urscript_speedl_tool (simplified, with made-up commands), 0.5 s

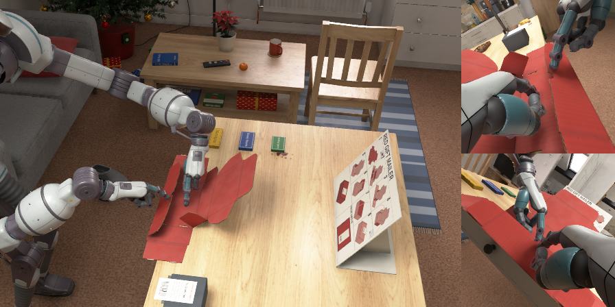R -274 1362 1306, 29 95 6, 93 -30 21, 0, tips 44 96 117, 41 141 147, 7 50 80. L -124 1384 1433, -11 99 -7, -8 6 99, 0, tips 44 -95 117, 40 -137 149, 7 -50 80. Base. Camera 2161, 1 64 76, 100 -2 0

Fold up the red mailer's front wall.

right: speedl(in_tool([-0.009, -0.105, -0.003, -0.29, 0.18, 0.03]), a=5)
right: rq_move(255)
right: set_thumb([0.000, 0.000, 0.000])
right: set_index([0.001, -0.006, 0.004])
right: set_middle([0.000, 0.000, 0.000])
left: speedl(in_tool([0.000, 0.000, 0.000, 0.00, 0.00, 0.00]), a=5)
left: rq_move(255)
left: set_thumb([0.000, 0.000, 0.000])
left: set_index([0.000, 0.000, 0.000])
left: set_middle([0.000, 0.000, 0.000])
set_base([0.000, 0.000, 0.000])
